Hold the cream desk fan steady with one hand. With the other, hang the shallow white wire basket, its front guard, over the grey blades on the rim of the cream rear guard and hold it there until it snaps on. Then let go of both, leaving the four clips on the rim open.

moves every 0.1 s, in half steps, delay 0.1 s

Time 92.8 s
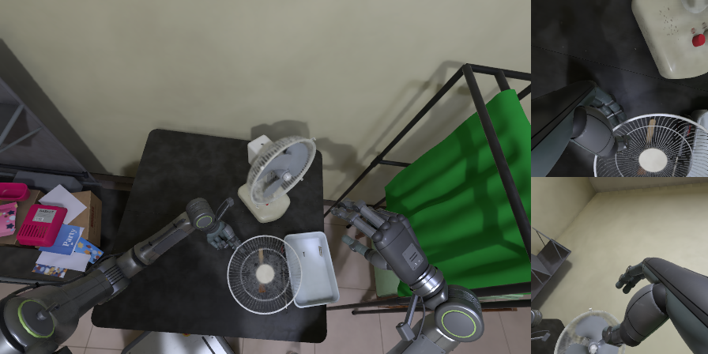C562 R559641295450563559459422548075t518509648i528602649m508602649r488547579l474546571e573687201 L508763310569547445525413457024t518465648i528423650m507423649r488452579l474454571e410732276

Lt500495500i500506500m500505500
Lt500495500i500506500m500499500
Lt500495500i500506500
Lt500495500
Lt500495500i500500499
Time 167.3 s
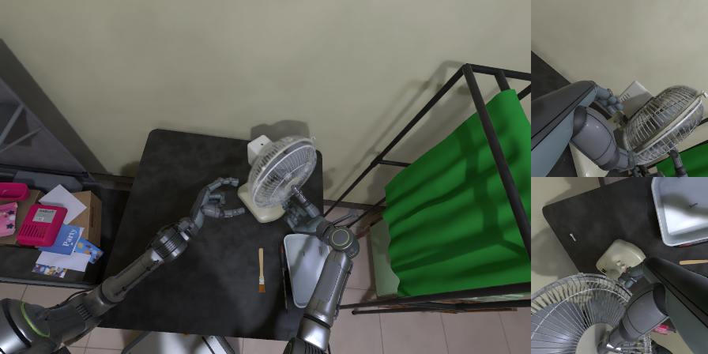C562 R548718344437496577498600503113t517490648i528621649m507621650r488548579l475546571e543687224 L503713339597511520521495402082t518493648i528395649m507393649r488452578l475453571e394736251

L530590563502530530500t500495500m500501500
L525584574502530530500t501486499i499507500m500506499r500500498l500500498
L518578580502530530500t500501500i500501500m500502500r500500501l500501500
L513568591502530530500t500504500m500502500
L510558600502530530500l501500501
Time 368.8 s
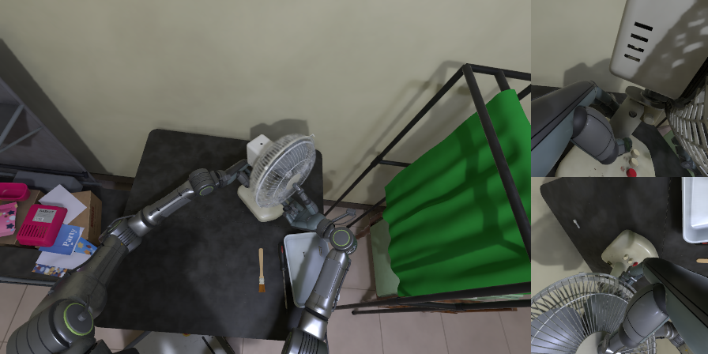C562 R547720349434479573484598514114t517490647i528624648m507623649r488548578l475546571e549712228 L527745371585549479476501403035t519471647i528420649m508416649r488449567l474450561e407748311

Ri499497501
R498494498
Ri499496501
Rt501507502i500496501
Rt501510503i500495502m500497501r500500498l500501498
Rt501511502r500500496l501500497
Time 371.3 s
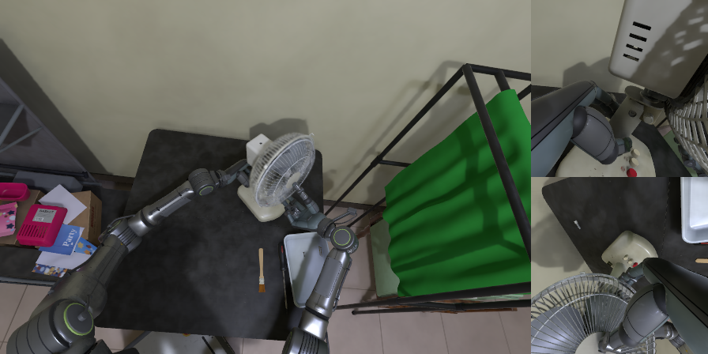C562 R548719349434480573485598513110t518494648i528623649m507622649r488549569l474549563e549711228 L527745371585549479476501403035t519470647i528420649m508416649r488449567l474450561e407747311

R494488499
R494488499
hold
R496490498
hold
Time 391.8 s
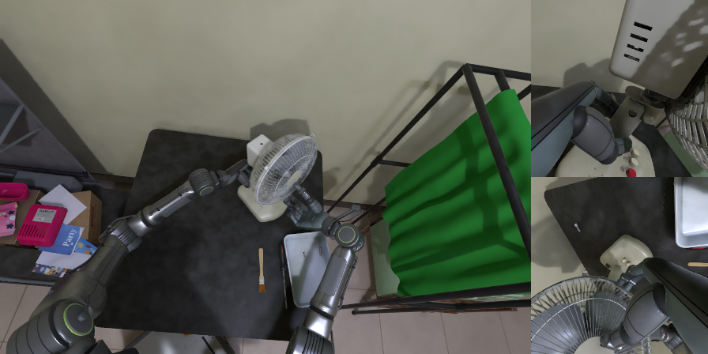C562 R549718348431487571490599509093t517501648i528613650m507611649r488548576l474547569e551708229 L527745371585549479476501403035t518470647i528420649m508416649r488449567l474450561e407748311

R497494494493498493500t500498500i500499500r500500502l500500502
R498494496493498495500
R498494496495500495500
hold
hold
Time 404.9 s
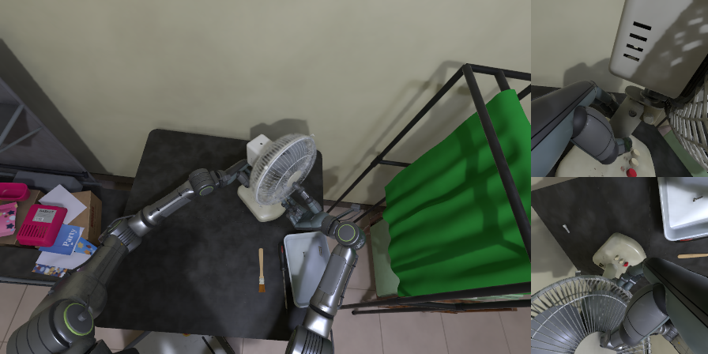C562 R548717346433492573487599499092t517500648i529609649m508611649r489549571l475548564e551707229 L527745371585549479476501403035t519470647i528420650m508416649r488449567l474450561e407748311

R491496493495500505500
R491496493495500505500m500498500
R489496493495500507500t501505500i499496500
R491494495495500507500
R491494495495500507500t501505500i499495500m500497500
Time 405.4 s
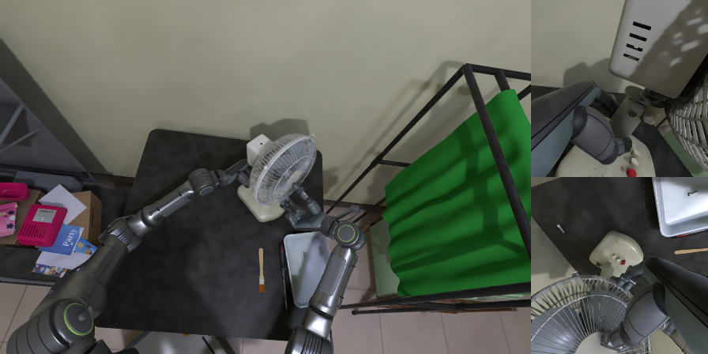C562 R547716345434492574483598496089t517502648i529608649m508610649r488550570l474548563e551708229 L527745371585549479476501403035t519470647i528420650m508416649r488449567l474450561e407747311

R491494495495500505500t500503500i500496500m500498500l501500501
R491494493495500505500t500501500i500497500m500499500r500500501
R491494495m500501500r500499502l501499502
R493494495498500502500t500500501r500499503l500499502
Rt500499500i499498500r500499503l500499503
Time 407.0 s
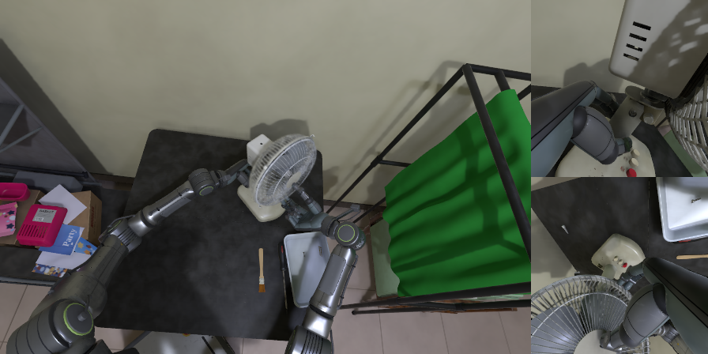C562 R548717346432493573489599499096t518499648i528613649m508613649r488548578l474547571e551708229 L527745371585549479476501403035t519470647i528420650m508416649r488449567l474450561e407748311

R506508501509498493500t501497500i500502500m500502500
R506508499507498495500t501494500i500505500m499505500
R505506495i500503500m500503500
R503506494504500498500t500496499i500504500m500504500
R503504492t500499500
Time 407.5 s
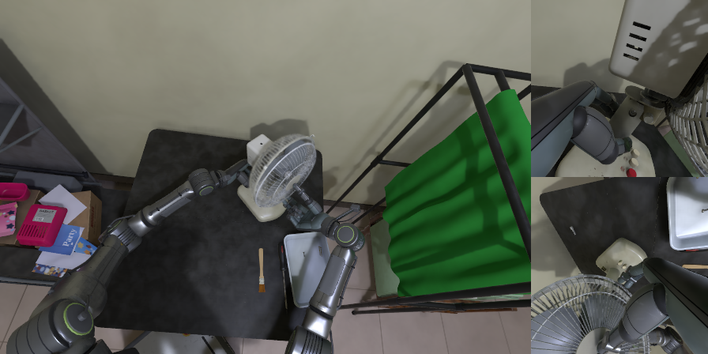C562 R549720347430492571494600506112t518490648i529620649m507620649r488548579l474547571e551708229 L527745371585549479476501403035t519470647i528420650m508416649r488449567l474450561e407748311

R505504489t500498499i500503499m500504500
Rm500503500
Rt500499500
hold
hold
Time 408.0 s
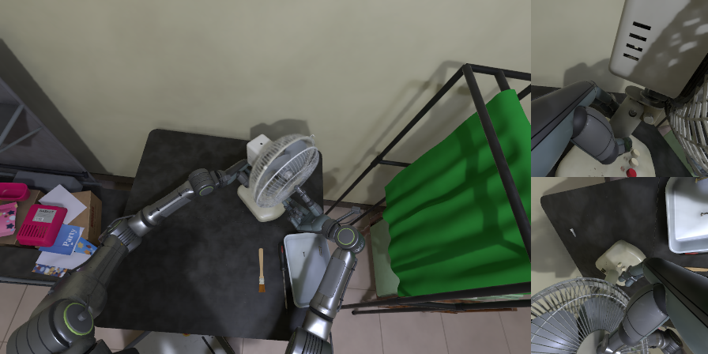C562 R550721346430492571494600506114t518487647i529623648m508624649r488548579l474547571e551710228 L527745371585549479476501403035t519470647i528420650m508416649r488449567l474450561e407748311

hold
hold
R495498493500506502500i500501500
R492500487502512502500
R494502485502514502500
R498502484
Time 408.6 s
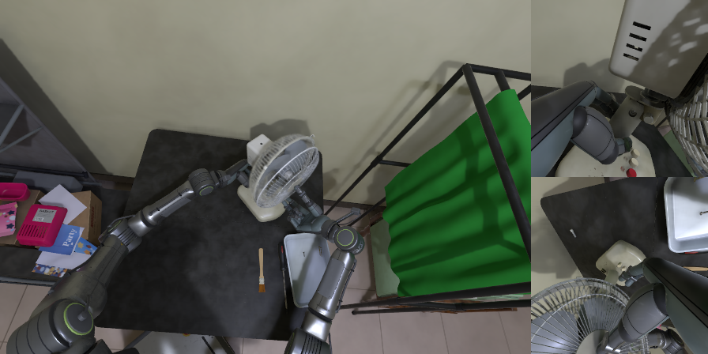C562 R550721345432491573494600506114t518487647i529625648m508624649r488548579l474547571e550712227 L527745371585549479476501403035t519470647i528420650m508416649r488449567l474450561e407748311

R505502487502506502500
R506502487
R506504487504502503500
R505504487
R503504490504500503500
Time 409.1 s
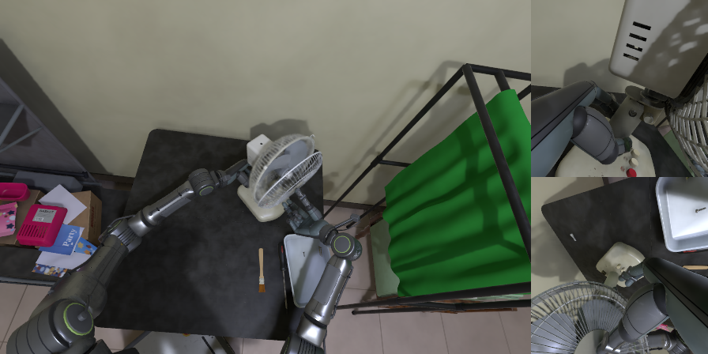C562 R551722343436490576493599508114t518487647i529625648m508624649r488548579l474547571e548718224 L527745371585549479476501403035t519470647i528420650m508416649r488449567l474450561e407748311

hold
R501500494
hold
hold
Rt500499500
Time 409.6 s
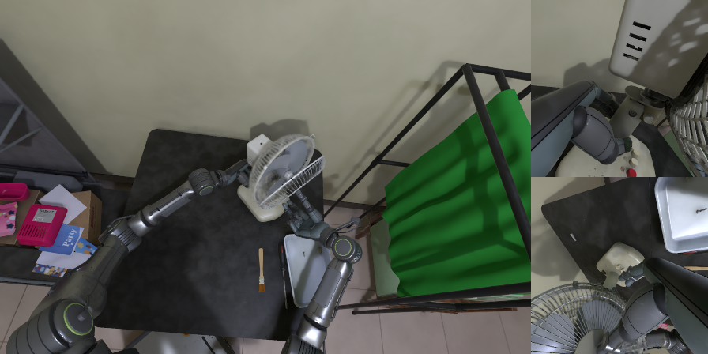C562 R551723342436487576492599510114t518487647i529625648m508624649r488548579l474547571e549720223 L527745371585549479476501403035t519470647i528420650m508416649r488449567l474450561e407748311

R498498496500502500500
Ri499500500r500499501
Ri498500500m499501500r500497514l501497506
Rt500501500i497500500m498501500r498510544l501500530
Rm498500500r496548563l497527555
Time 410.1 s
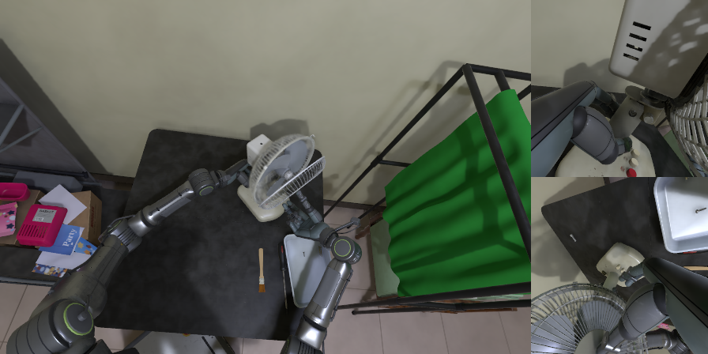C562 R551723342437487577492599510114t518486647i527625648m507625649r488545587l475545574e548720223 L527745371585549479476501403035t519470647i528420650m508416649r488449567l474450561e407748311

Rm498500500r496579549l490569548
Rr499567522l491574521
R500496496r501529502l495546498
Rr501510498l500517493
Rl500508496
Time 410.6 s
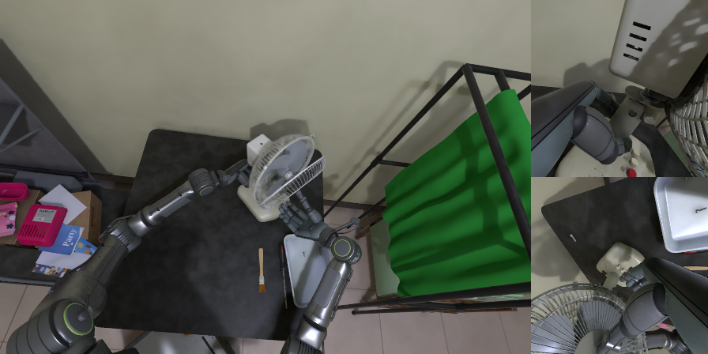C562 R551723342437487577492599510114t518487647i526625648m505625649r485620646l467615626e548720223 L527745371585549479476501403035t519470647i528420650m508416649r488449567l474450561e407748311

R498498500500500502500t501500500
R496500502502502504500t500499500
R495500505503504506500
R493500507503504506500
R493500511503502510500t500501500
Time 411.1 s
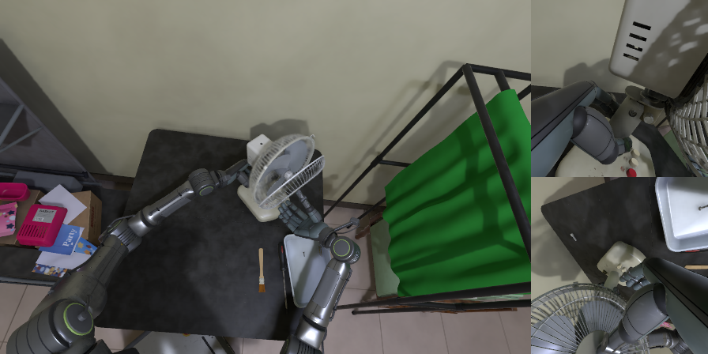C562 R551723343438485577490599511114t518486647i526625648m505625649r485625644l467623622e548720223 L527745371585549479476501403035t519470647i528420650m508416649r488449567l474450561e407748311

R494502515506500513500
R494502517510500515500
R494502517510500517500
R494500517510500515500
R494498515510500515500
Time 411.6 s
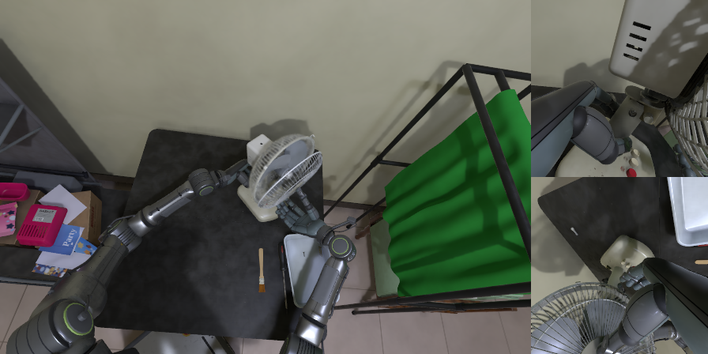C562 R550724347440475576481597516114t518487646i526625648m505625649r485625644l467623622e548719224 L527745371585549479476501403035t519470647i528420650m508416649r488449567l474450561e407748311

R495498513510502513500
R495498511509502511500
R493498507507502509500t501501500
R493496505507500507500
hold
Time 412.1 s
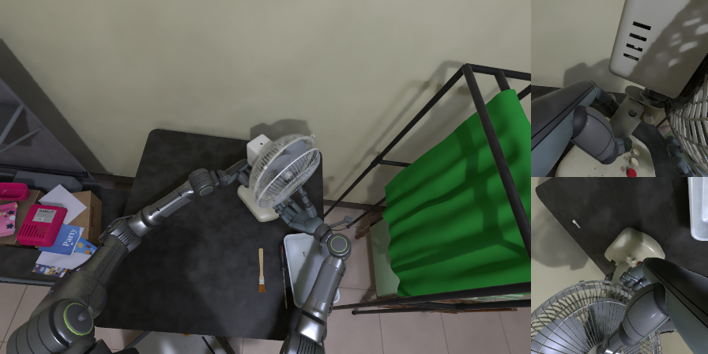C562 R549723350443466575473594522114t518487646i526625648m505625649r485625644l467623622e548716226 L527745371585549479476501403035t519470647i528420650m508416649r488449567l474450561e407748311

hold
Rt500502500
hold
Rt500503500
Rt500503501
Rt501503501
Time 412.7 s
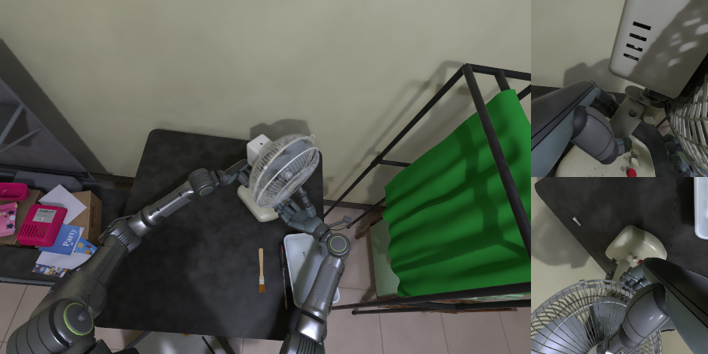C562 R549723351443464574471593523114t518489646i526625648m505625649r485625644l467623622e548716226 L527745371585549479476501403035t519470647i528420650m508416649r488449567l474450561e407748311

hold
hold
hold
Rt500501500
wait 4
Rt499501500
hold
hold
hold
Rt500501501
hold
hold
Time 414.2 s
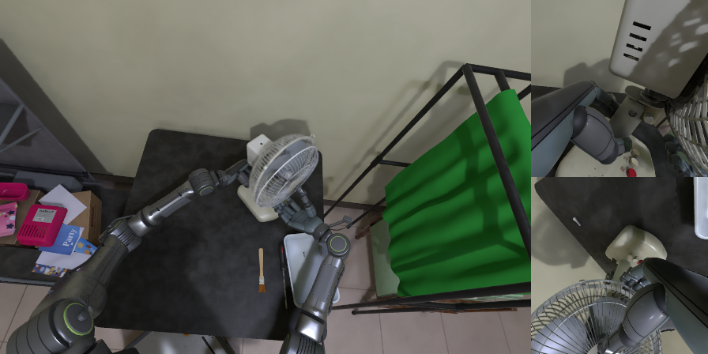C562 R549723351443464574471593523114t518492647i526625648m505625649r485625644l467623622e548716226 L527745371585549479476501403035t519470647i528420650m508416649r488449567l474450561e407748311

Rt500500499
hold
hold
Rt500501501
hold
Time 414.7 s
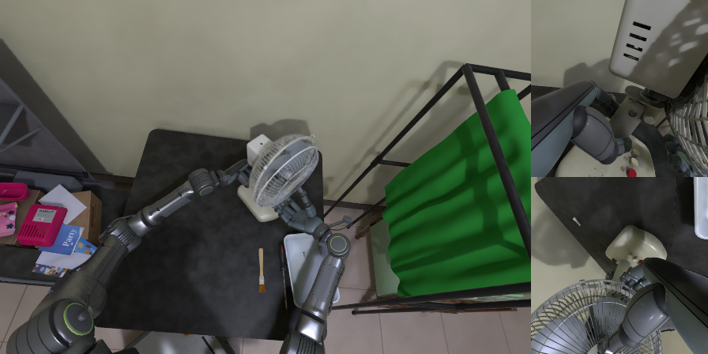C562 R549723351443464574471593523114t518492647i526625648m505625649r485625644l467623622e548716226 L527745371585549479476501403035t519470647i528420650m508416649r488449567l474450561e407748311

hold
Rt500499500
Rt500497499
hold
Rt500496499
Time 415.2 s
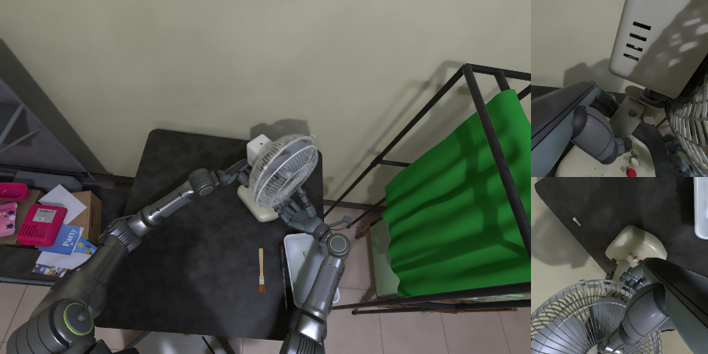C562 R549723351443464574471593523114t518491647i526625648m505625649r485625644l467623622e548716226 L527745371585549479476501403035t519470647i528420650m508416649r488449567l474450561e407748311

hold
hold
hold
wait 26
R498494496
R498492496
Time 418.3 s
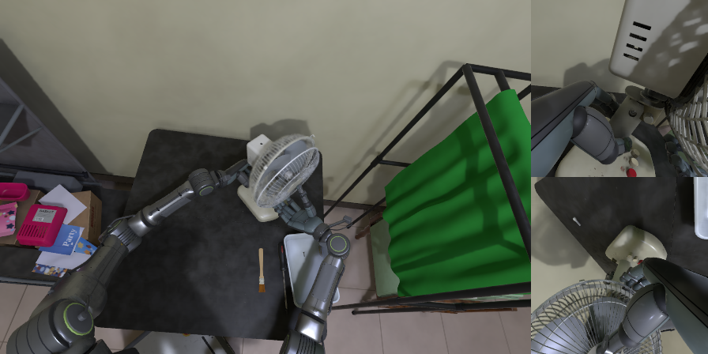C562 R549723351443464574471593523114t518487646i526625648m505625649r485625644l467623622e548716226 L527745371585549479476501403035t519470647i528420650m508416649r488449567l474450561e407748311

R498490496
R498488496
R500488496
R500488496
R500490496
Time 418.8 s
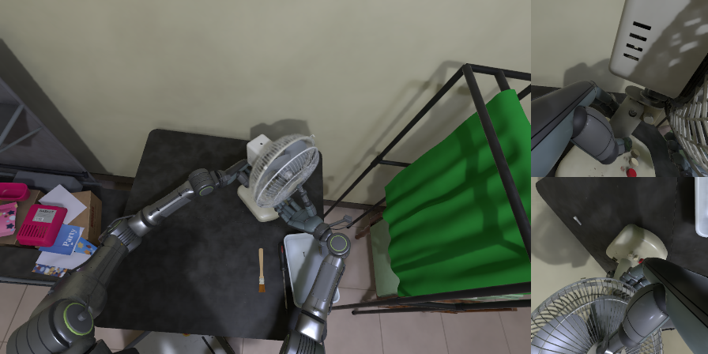C562 R548722351443464574471593523114t518487646i526625648m505625649r485625644l467623622e548716226 L527745371585549479476501403035t519470647i528420650m508416649r488449567l474450561e407748311

R497490494
R497492494
hold
hold
Ri499498500
Ri499498501
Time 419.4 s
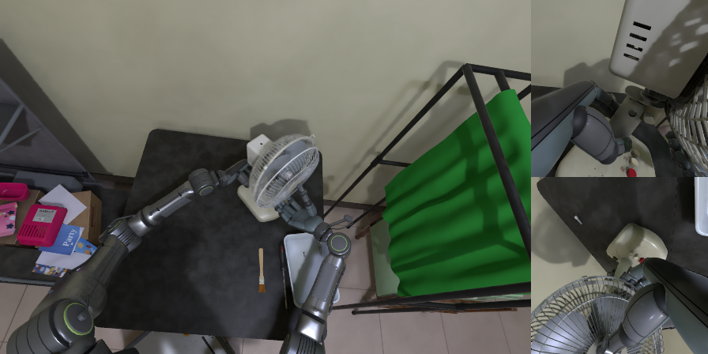C562 R549721351443464574471593523114t518487646i526626648m505625649r485625644l467623622e548716226 L527745371585549479476501403035t519470647i528420650m508416649r488449567l474450561e407748311

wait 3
Ri499497501
hold
R497494494
hold
hold
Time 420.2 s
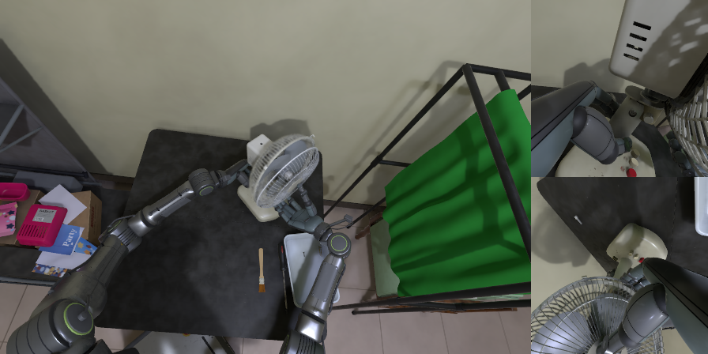C562 R548721351443464574471593523114t518487646i524624648m505625649r485625644l467623622e548716226 L527745371585549479476501403035t519470647i528420650m508416649r488449567l474450561e407748311

Ri500498500
hold
Ri501498500
R500496496
Ri501498501
Ri500496502
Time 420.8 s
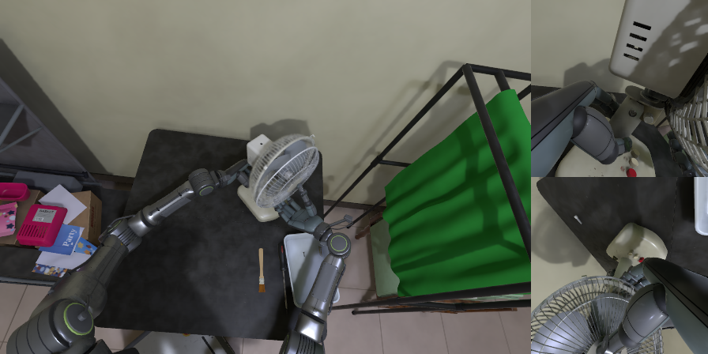C562 R548721351443464574471593523114t518487646i525624648m505625649r485625644l467623622e548716226 L527745371585549479476501403035t519470647i528420650m508416649r488449567l474450561e407748311

Ri500494502
Ri499493502
hold
hold
Ri499496501
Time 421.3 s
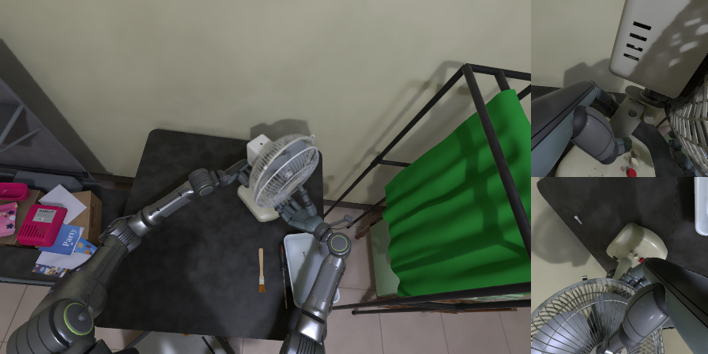C562 R548721351443464574471593523114t518487646i525620650m505625649r485625644l467623622e548716226 L527745371585549479476501403035t519470647i528420650m508416649r488449567l474450561e407748311

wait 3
Ri500496501
hold
Rt499500500
hold
Ri500495501
hold
Rt500500501
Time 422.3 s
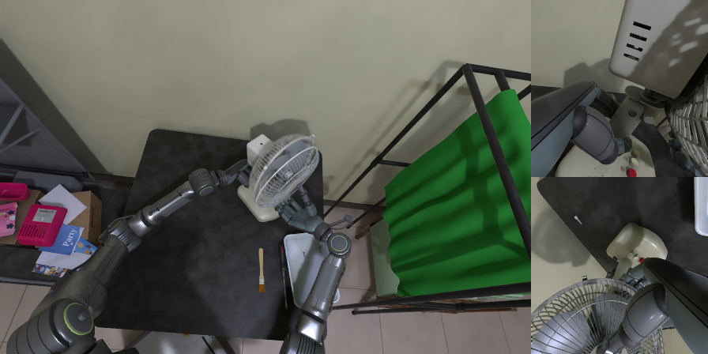C562 R549721351443464574471593523114t518487646i525618650m505625649r485625644l467623622e548716226 L527745371585549479476501403035t519470647i528420650m508416649r488449567l474450561e407748311

hold
Ri499496501
Ri499495501
hold
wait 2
Ri500495501
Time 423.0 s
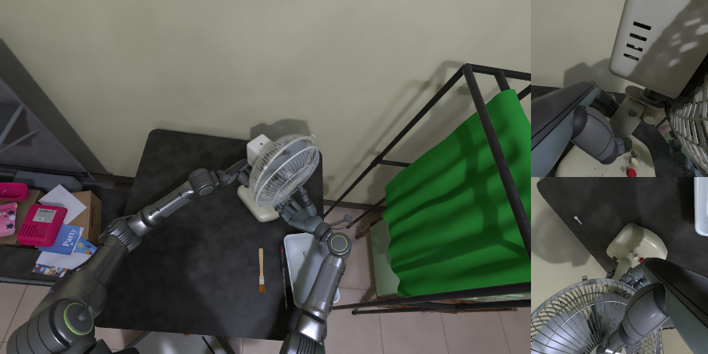C562 R549721351443464574471593523114t518486646i525617650m505625649r485625644l467623622e548716226 L527745371585549479476501403035t519470647i528420650m508416649r488449567l474450561e407748311

Ri500494501
hold
Ri499494501
Ri499493502
Ri499492502
Ri500493501
Ri500494501
hold
Ri500495501
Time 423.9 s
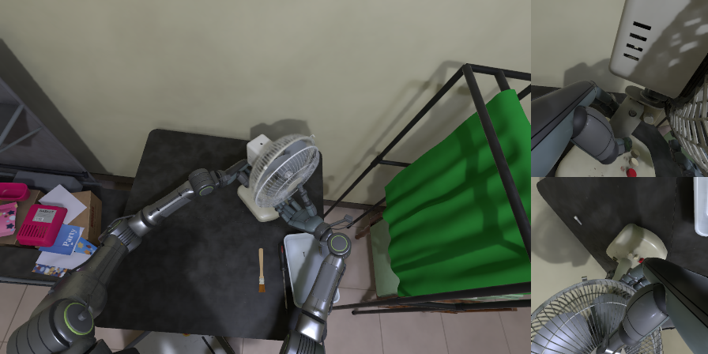C562 R549721351443464574472593523114t518486646i525615650m505625649r485625644l467623622e548716226 L527745371585549479476501403035t519470647i528420650m508416649r488449567l474450561e407748311

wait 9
Ri499494501
hold
hold
hold
hold
hold
hold
hold
Ri500493501
Lt506458482m499525490
hold
Ri500493502
hold
Ri500497501
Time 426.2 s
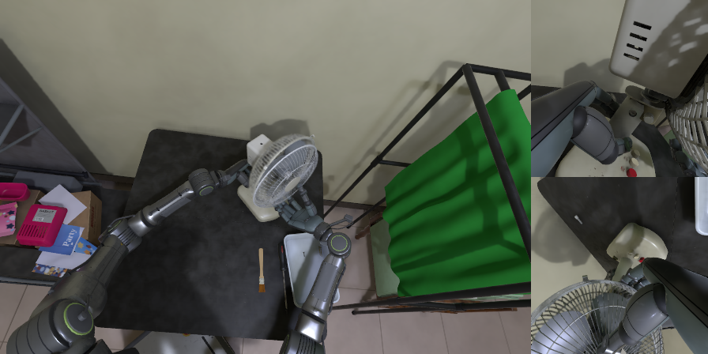C562 R548721351443464574472593523113t518487647i525610651m505625649r485625644l467623622e548716226 L527745371585549479476501403035t519470647i528420650m509416649r488449567l474450561e407748311

Ri500502499
Ri500504499
Ri500506498
Ri499503499
Ri499502499
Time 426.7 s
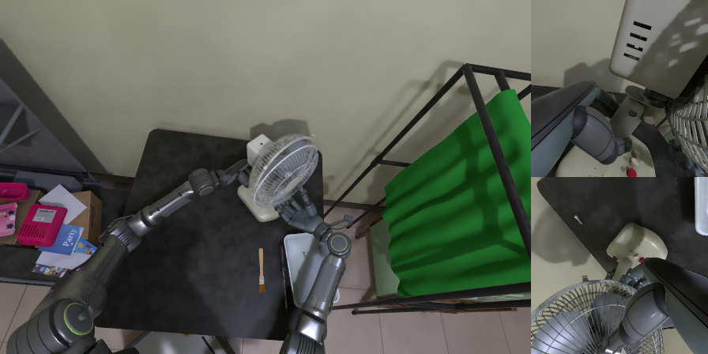C562 R548721351443464574471593523114t518487647i525614651m505625649r485625644l467623622e548716226 L527745371585549479476501403035t519470647i528420650m509416649r488449567l474450561e407748311

Ri499498501
Ri500496501
hold
Ri500498500
Ri500499500
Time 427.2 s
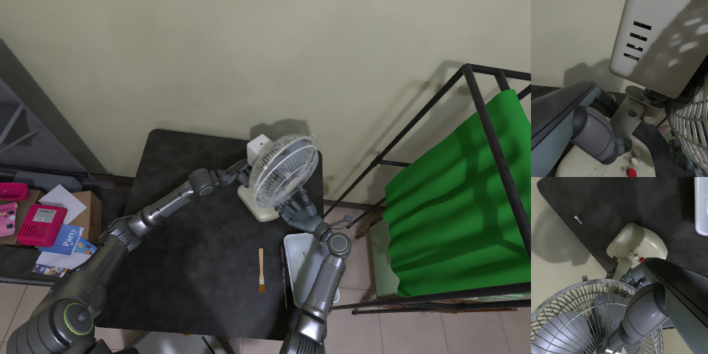C562 R548721351443464574471593523114t518487647i524614651m505625649r485625644l467623622e548716226 L527745371585549479476501403035t519470647i528420650m509416649r488449567l474450561e407748311

Ri500501500
R500496496498500502500i500499500
hold
R500494496497500504500i500496501
R500496496497500504500i500498501
R500496496495500507500i500497501
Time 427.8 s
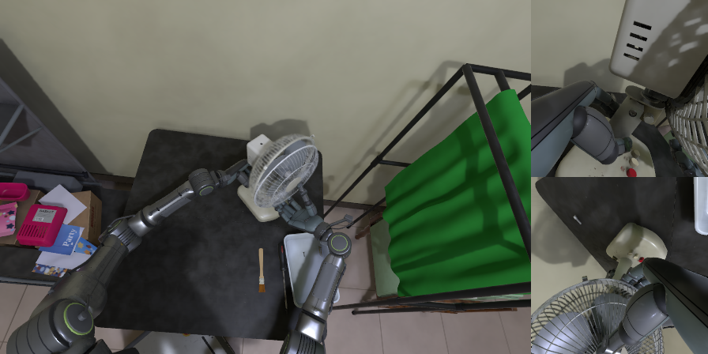C562 R549721351444464574470593522114t518487647i524615650m505625649r485625644l467623622e548715226 L527745371585549479476501403035t519470647i528420650m509416649r488449567l474450561e407748311

R502496498i500497501
R500496496497500504500
R500494496i500498500
Ri500499500
Ri500500499
